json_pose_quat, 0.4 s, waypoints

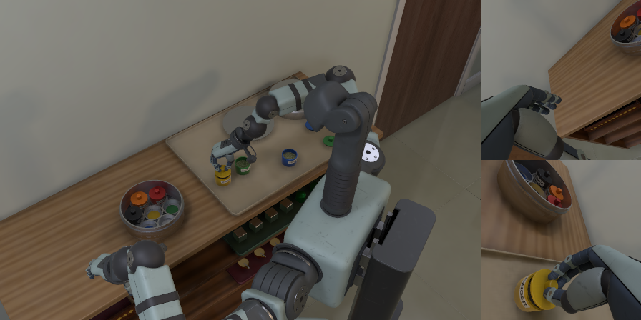R 488 -196 69, 0 0 -100, 89 45 0, 7, tips 13 29 104, 20 49 105, 5 49 105, -8 35 47. L 422 350 240, -1 0 -100, -100 6 1, 81, tips 13 10 103, 18 -89 104, 3 -89 105, -11 -90 102. Base. Camera -144 723 1310, 36 -58 -73, -85 -53 0
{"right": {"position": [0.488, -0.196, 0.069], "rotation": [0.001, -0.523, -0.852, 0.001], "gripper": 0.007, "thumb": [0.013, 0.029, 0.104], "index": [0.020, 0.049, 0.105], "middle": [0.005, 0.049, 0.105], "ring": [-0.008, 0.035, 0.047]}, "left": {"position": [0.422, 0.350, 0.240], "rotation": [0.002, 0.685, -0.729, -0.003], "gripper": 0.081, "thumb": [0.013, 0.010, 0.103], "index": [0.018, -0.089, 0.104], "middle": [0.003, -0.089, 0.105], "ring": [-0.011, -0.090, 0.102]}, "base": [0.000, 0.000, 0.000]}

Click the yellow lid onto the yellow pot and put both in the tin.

{"right": {"position": [0.488, -0.196, 0.050], "rotation": [0.000, -0.523, -0.852, 0.000], "gripper": 0.000, "thumb": [0.015, 0.039, 0.101], "index": [0.019, 0.043, 0.103], "middle": [0.005, 0.045, 0.103], "ring": [-0.008, 0.035, 0.048]}, "left": {"position": [0.421, 0.350, 0.240]}}
